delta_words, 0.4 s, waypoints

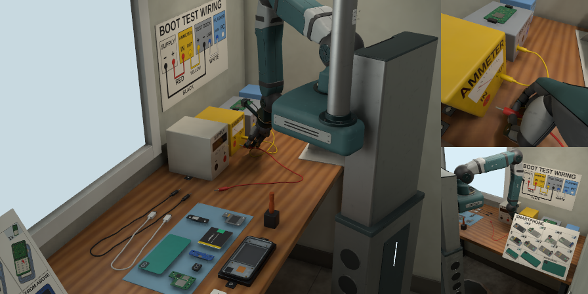R 65 905 1789, -57 81 -13, 43 43 79, 0, tips 17 35 106, 19 55 108, 6 45 63. Base. Camera 1755, -2 45 89, 100 4 0

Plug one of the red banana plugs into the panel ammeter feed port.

R right 1 away 1 tipaway 0 close 1t501508496i501491495m500500499 B500500500
